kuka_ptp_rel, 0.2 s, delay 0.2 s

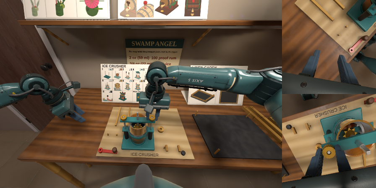R joints 94 24 -90 105 -86 91 -96, 406 -41 203, 0 0 -100, 6 100 0, 27. L joints 73 76 -72 116 -86 75 -22, 422 288 184, 17 -30 -94, -87 -49 0, 41. Torso joints 409. Base. Camera 116 2 551, 80 2 -61, 2 -100 0

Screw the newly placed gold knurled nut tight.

R: PTP_REL {A1 0.24, A2 0.01, A3 -0.29, A4 0.07, A5 0.08, A6 -0.22, A7 23.14}
R: GRIP(0.3)
